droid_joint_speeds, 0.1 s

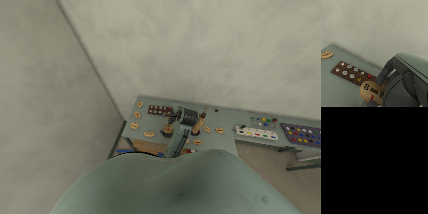R joints 69 7 138 24 -110 1, 330 -338 269, 18 16 -97, 65 -76 0, 21, tips 23 28 129, 23 84 130, 8 54 76, -14 52 68. Torso joints 695. Base. Head -40 54. Camera 86 -47 886, 46 -38 -81, -64 -77 0

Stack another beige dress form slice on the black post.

[0.00, 0.00, 0.00, 0.00, 0.00, 0.00, 0.84, 0.000, -0.010, 0.005, 0.000, 0.010, 0.005, 0.000, -0.006, 0.017, 0.000, -0.004, 0.016, 0.000, 0.000, 0.000, 0.00, 0.00, 0.00]
